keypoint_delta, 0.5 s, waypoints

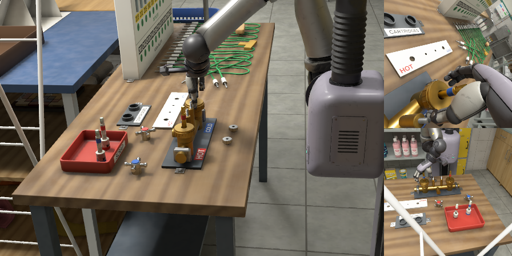R -29 602 1391, 0 100 0, -4 0 100, 58, tips 13 4 104, 20 74 105, 5 74 105, -9 34 55. Base. Camera 1495, -3 44 90, 100 6 0

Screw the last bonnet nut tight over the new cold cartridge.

R501500500559501524439500475t500500500i500500500m500500500r500500501 B500500500
